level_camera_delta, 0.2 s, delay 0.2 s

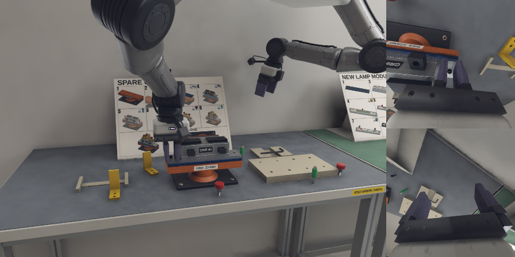R 290 183 1158, -18 97 13, 58 0 82, 94. L -60 303 761, 1 100 0, -98 0 -19, 16. Base. Camera 392, 0 28 96, 100 0 0

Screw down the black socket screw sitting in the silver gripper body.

R500500500 L500500499500500500484
